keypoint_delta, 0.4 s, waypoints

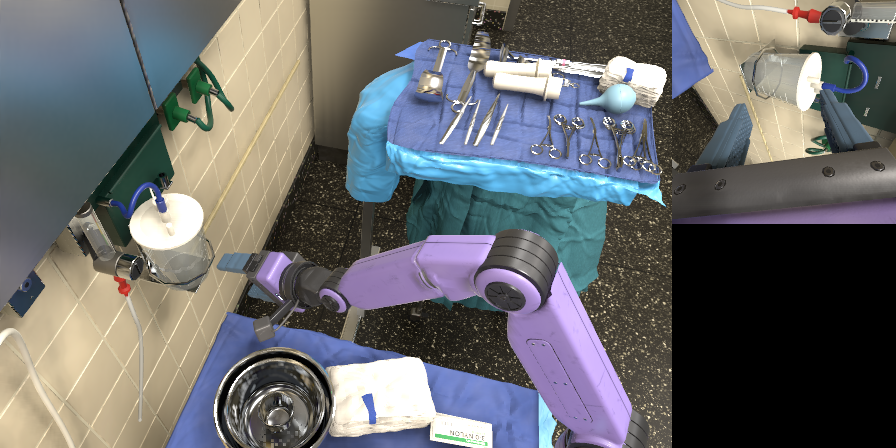R -153 735 506, -74 50 45, -52 -85 8, 70. Camera 1798, 0 77 64, 100 0 0

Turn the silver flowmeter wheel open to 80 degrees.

R420560528423418495482399439
